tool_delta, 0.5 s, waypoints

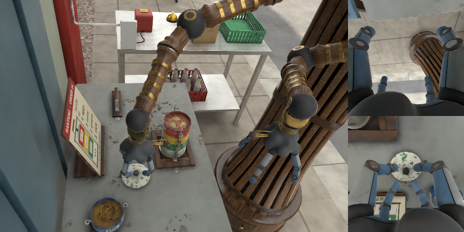R -33 958 631, 2 100 1, -57 1 -82, 63, tips 0 -42 179, 41 0 178, 0 41 178, -41 0 178. L 450 784 582, 0 100 0, -76 0 65, 195, tips 0 110 179, 110 0 179, 0 -110 179, -110 0 179. Base. Camera 1032, 9 71 70, 99 -13 0

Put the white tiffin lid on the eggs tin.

R500500502499499500503t500498500i502500501m500502500r498500501 L500500500
